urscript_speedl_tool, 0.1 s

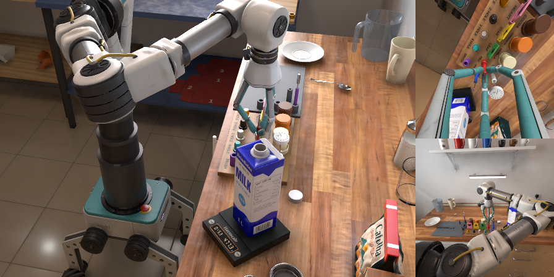R 125 745 947, 1 100 1, 99 -1 -13, 5, tips 0 -9 198, 8 4 199, -7 4 198. Base. Camera 1770, 0 63 77, 100 0 0

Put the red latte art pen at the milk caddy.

speedl(in_tool([-0.001, 0.000, 0.019, 0.00, 0.00, 0.00]), a=5)
rq_move(255)
set_thumb([0.000, 0.000, 0.000])
set_index([0.000, 0.000, 0.000])
set_middle([0.000, 0.000, 0.000])
set_base([0.000, 0.000, 0.00])
